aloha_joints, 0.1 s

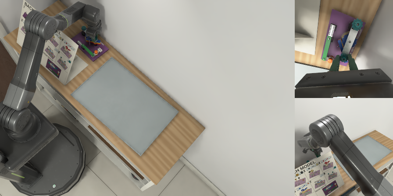R joints -19 61 56 0 63 -94, 697 150 938, 0 0 -100, 92 39 0, 26. Torso joints 539. Base. Camera 96 -619 2376, 35 18 -92, 67 -73 11
[-0.332, 1.063, 0.982, -0.001, 1.096, -1.641, 0.23, 0.539, 0.000, 0.000, 0.000]

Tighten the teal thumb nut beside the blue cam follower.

[-0.331, 1.064, 0.981, -0.001, 1.099, -1.533, 0.00, 0.539, 0.000, 0.000, 0.000]
